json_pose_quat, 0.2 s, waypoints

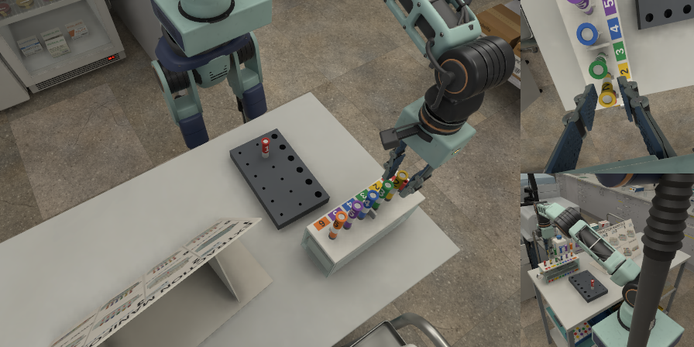R 693 62 190, 0 0 -100, -100 -2 0, 34. Base. Camera 839 -354 792, -43 28 -86, 54 84 0
{"arm": {"position": [0.693, 0.062, 0.190], "rotation": [0.000, -0.715, 0.699, -0.002], "gripper": 0.034}, "base": [0.000, 0.000, 0.000]}

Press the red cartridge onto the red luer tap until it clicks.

{"arm": {"position": [0.693, 0.062, 0.220]}}
